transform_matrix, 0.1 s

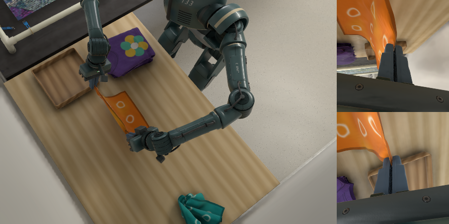R 560 46 980, 29 5 -95, 96 -2 29, 2. L 562 305 973, 21 -64 -74, 96 -1 28, 2. Base. Camera 789 751 2298, -28 -30 -91, -80 60 4
right matrix: -0.001 0.956 0.293 0.560 0.998 -0.015 0.054 0.046 0.056 0.293 -0.955 0.980; gripper: 0.002
left matrix: 0.187 0.960 0.209 0.562 0.766 -0.009 -0.643 0.305 -0.615 0.280 -0.737 0.973; gripper: 0.002
base: 0.000 0.000 0.000

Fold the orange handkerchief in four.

right matrix: -0.002 0.950 0.312 0.578 0.998 -0.015 0.053 0.046 0.055 0.311 -0.949 0.967; gripper: 0.000
left matrix: 0.197 0.952 0.235 0.580 0.769 -0.002 -0.639 0.305 -0.608 0.306 -0.733 0.960; gripper: 0.000
